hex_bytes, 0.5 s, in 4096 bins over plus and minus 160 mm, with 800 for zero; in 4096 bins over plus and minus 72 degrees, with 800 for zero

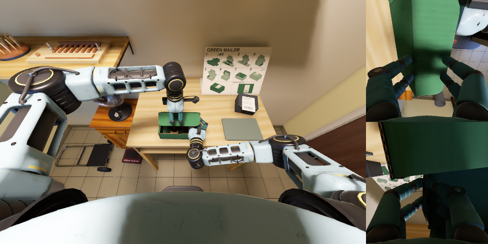R 77 552 348, 12 26 96, -98 -12 15, 0, tips 18 -11 130, 19 2 128, -19 6 130, -19 -8 127. L -31 465 324, -1 100 5, 2 5 -100, 49, tips 19 33 131, 19 -33 131, -19 -33 131, -19 33 131. Base. Head 0 58. Camera 1522, 0 85 53, 100 0 0

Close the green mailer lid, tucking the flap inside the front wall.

8008057FD800800800FFF8008008008008008008008008008008008008237F58998098017F28F0800800800800800800800800800800800800800800800800800
